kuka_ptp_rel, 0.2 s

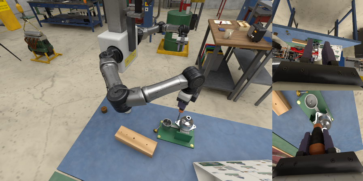R joints 90 52 -75 89 -90 105 -127, 562 -351 279, 0 0 -100, 28 96 0, 29. L joints 71 76 -61 118 -66 74 139, 433 311 257, 9 -57 -82, 99 17 -1, 26. Torso joints 349. Base. Camera 526 -836 787, -31 65 -69, 91 41 -2

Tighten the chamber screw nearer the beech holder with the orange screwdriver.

R: PTP_REL {A1 -0.35, A2 0.09, A3 -0.07, A4 0.18, A5 -0.16, A6 -0.35, A7 0.04}
R: GRIP(0.0)
